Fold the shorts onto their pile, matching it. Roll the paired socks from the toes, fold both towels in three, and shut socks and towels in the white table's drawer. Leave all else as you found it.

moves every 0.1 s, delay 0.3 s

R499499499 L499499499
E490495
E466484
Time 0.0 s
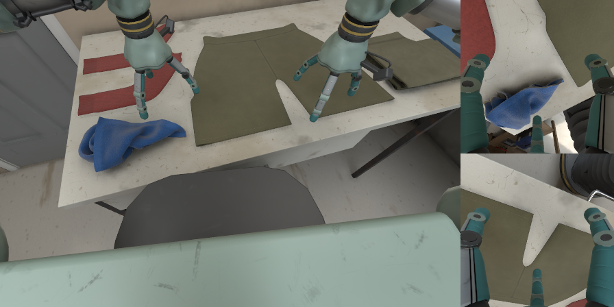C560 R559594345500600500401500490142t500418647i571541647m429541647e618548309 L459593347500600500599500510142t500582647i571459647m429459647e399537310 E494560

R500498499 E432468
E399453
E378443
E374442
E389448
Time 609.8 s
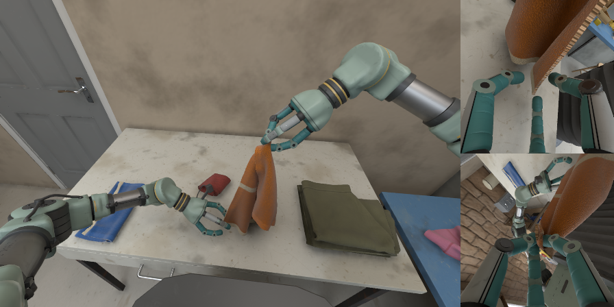C542 R524576343427567489532519407001t500495646i504511647m492499646e613557300 L496662336583552479535423446040t500526647i525485646m476486646e399603305 E506542

Lt500495500i497502500m504502500
Lt500495500i497502500m504502500
Lt500495500i497502500m504502500
Lt500495500i496502500m504502500
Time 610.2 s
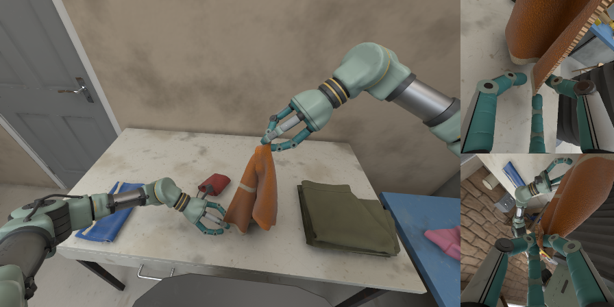C542 R524576343427567489532519407001t500495646i504511647m492499646e613557300 L496662336583552479535423446030t500520647i522487646m480488646e399603305 E506542

Lt500495500m504503500
Lt500495500i496502500m504503500
Lt500495500i496502500m504503500
Lt500495500i496502500m504502500
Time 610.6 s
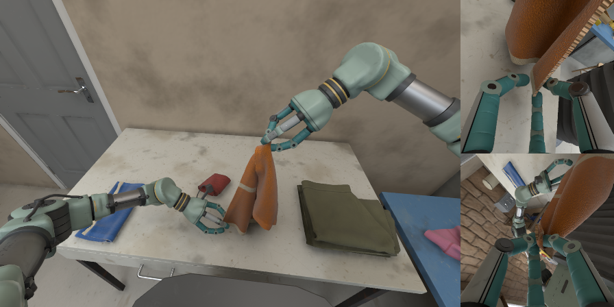C542 R524576343427567489532519407001t500495646i504511647m492499646e613557300 L496662336583552479535423446019t500513647i518490646m485491646e399603305 E506542

Lt500495500i496502500m504502500
Lt500495500i496502500m504502500
Lt500495500i496503500m505503500
Lt500494500i496503500m505503500
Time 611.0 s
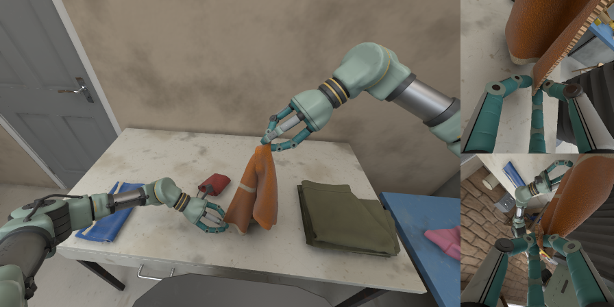C542 R524576343427567489532519407001t500495646i504511647m492499646e613557300 L496662336583552479535423446008t500507647i514492646m489494647e399603305 E506542

Lt500495499i495504499m505503499
Lt500496498i494505499m506504499
Li497503499m507504499
Lt500495498i496504498m506503499
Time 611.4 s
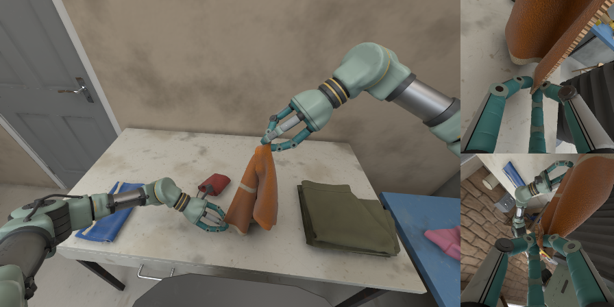C542 R524576343427567489532519407001t500495646i504511647m492499646e613557300 L496662336583552479535423446004t500505649i513491648m492496648e399603305 E506542

Lt500484492i483511490m516509489
Lt500474483i471518478m527516476
Lt500468476i463523467m535521465
Li464523468m534521466
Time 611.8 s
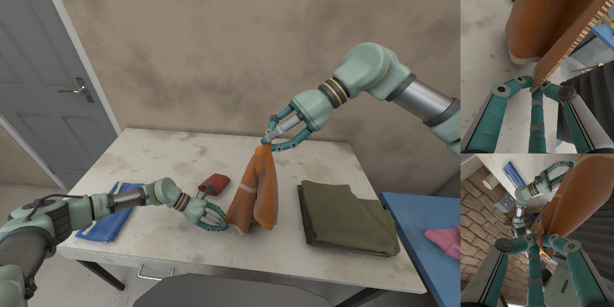C542 R524576343427567489532519407001t500495646i504511647m492499646e613557300 L496662336583552479535423446001t500505649i512491648m495496648e399603305 E506542

L500498500t500469477m533521467
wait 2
L501499500
L501499500
hold
L500498500
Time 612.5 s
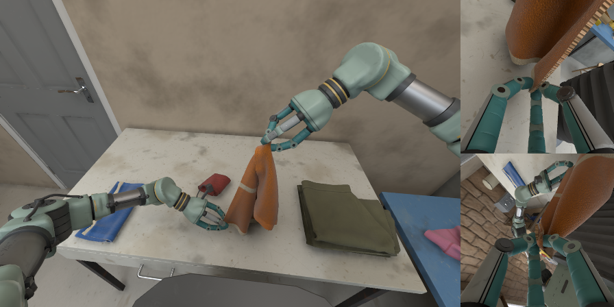C542 R524576343427567489532519407001t500495646i504511647m492499646e613557300 L496662336582552479535423446000t500504648i511491648m496495648e400602305 E506542

L500498500
hold
L500499500
L500499501
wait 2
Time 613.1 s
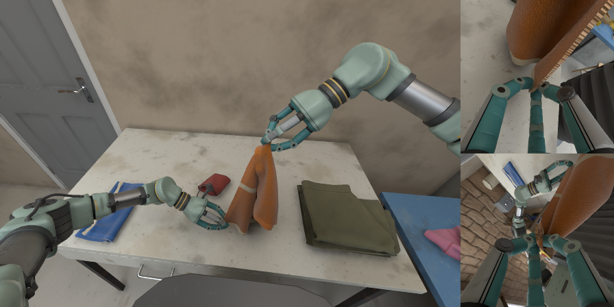C542 R524576343427567489532519407001t500495646i504511647m492499646e613557300 L496662337582552479535423446000t500504648i511491648m496495648e400603305 E506542

hold
hold
hold
hold
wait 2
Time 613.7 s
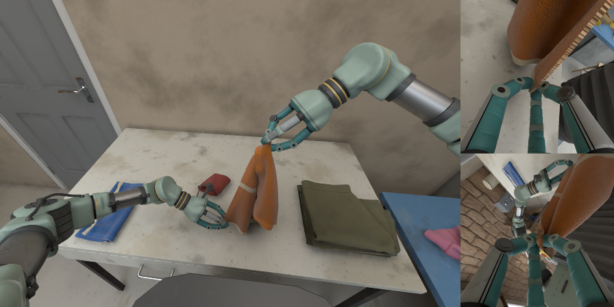C542 R524576343427567489532519407001t500495646i504511647m492499646e613557300 L496662337582552479535423446000t500504648i511491648m496495648e400603306 E506542

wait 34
R501499498 L496496500500500501500
R502499498 L491493501501500502500
R503499498500500499500 L486489502501500503500
R504498497 L482486503502500504500
R505498497 L478482503502500505500
R506498497500501499500 L475480505502500506500
R506499497501501498500 L474477504502500506500e484473502
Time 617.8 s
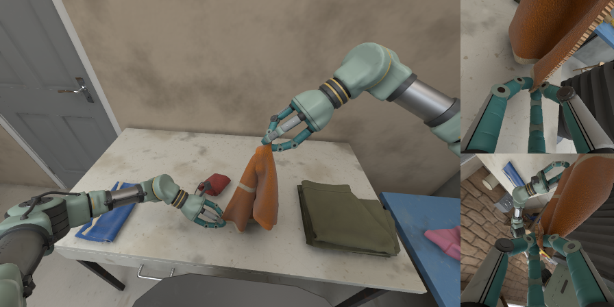C542 R525576343427567489532519407001t500495646i504511647m492499646e613557299 L493660338581555479537425445000t500504648i511491648m496495648e398600305 E506542

R507499497 L473476505502500507500
R507499497501501498500 L473475504503501507500
R508498497 L474475504503501507500
R508498497500501498500 L475474504503501507500
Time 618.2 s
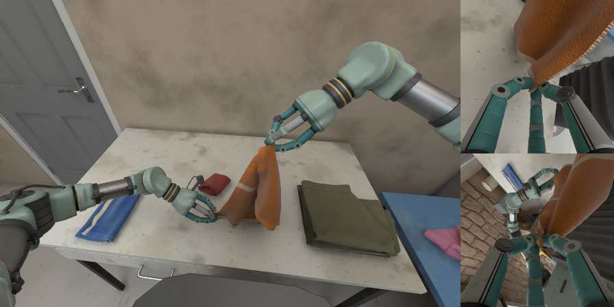C542 R527576343428568489531519407001t500495646i504511647m492499646e614557299 L486655340578559481541428444000t500504648i511491648m496495648e394595305 E506542

R508498497 L476472504502500507500
R508498497500501498500 L476470504502500507500
R508499497500501498500 L475468503502500508500
R509499496 L475467503503501508500
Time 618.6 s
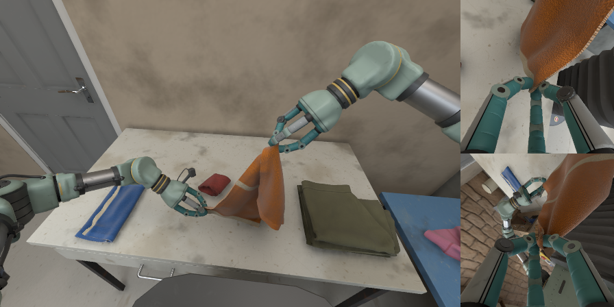C542 R529576342429570491531519407001t500495646i504511647m492499646e616556297 L477647342573566482546434441000t500504648i511491648m496495648e387584305 E506542

R509499496500501498500 L475465503503501508500
R510499496500501498500 L476464503503501509500
R509498496501501498500 L478463503503501509500
R509499496501501498500 L481463502503500509500
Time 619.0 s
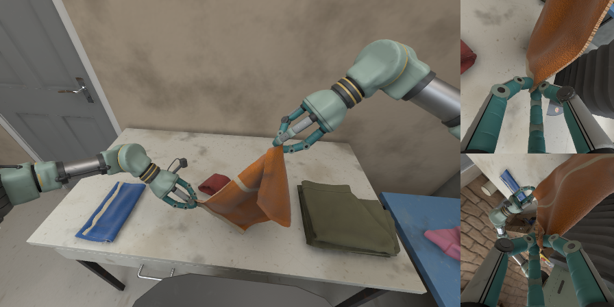C542 R531576342430571491530518406001t500495646i504511647m492499646e617555296 L470639343568572484551439439000t500504648i511491648m496495648e384578304 E506542

R509498497500501498500 L484463502503500508500
R510499497500501497500 L487462502503500508500
R510498497 L489461502502501509500
R510499496 L490461502502501509500
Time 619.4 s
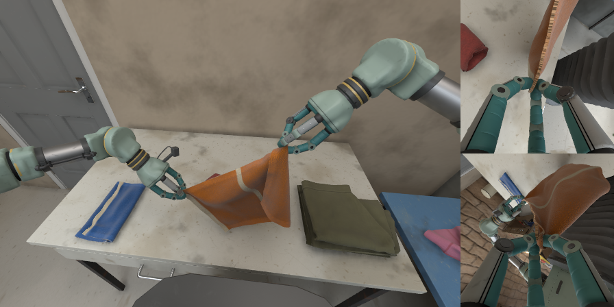C542 R535576341431572493529518406001t500495646i504511647m492499646e619554294 L462627345560579486556446437000t500504648i511491648m496495648e379568302 E506542

R509498496500501498500 L491460502502501509500
R509499496500501498500 L492460501502501509500
R509498496501501497500 L493459501503501509500
R509499497 L494460501503501509500
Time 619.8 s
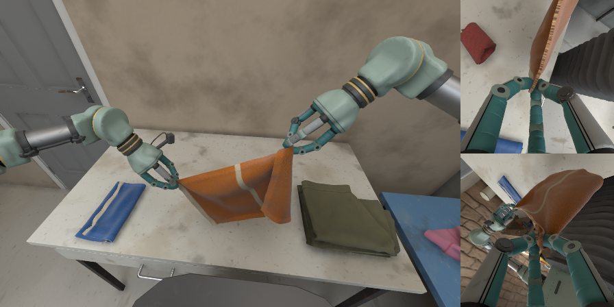C542 R537576340433574493529517406001t500495646i504511647m492499646e621554293 L458615346552584488560453435000t500503648i511490648m496495648e379560302 E506542

R509498497501501498500 L495461501503500508500
R509499497500501498500 L497463501502500508500e508473506
R508499497 L498464501502500508500
R508499496500500498500 L500465501502501508500t500470478
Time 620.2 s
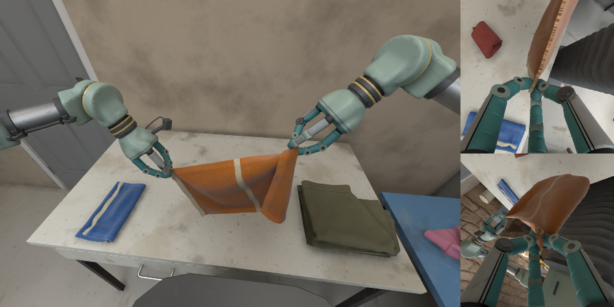C542 R540576340435576494528517406001t500495646i504511647m492499646e622553291 L456604347544589490564461433000t500503648i510490648m496495648e380553303 E506542

R508498497500500498500 L501466500502501507500
R508498497500501498500 L502467500502501507500
R508498497500501498500 L503468499502500507500
R507499497 L503469500502500507500
